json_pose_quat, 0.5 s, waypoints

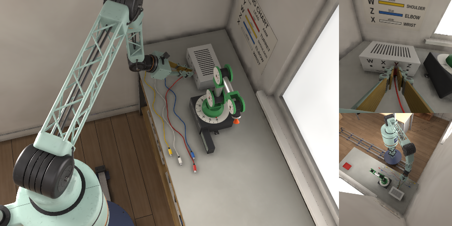R 610 -706 62, -2 -83 -56, -100 3 0, 13. Base. Camera -437 -209 1718, 44 -17 -88, -28 -96 5
{"arm": {"position": [0.610, -0.706, 0.062], "rotation": [0.336, 0.616, -0.633, 0.327], "gripper": 0.013}, "base": [0.000, 0.000, 0.000]}

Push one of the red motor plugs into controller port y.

{"arm": {"position": [0.610, -0.712, 0.063], "rotation": [0.337, 0.616, -0.631, 0.330], "gripper": 0.000}, "base": [0.000, 0.000, -0.001]}
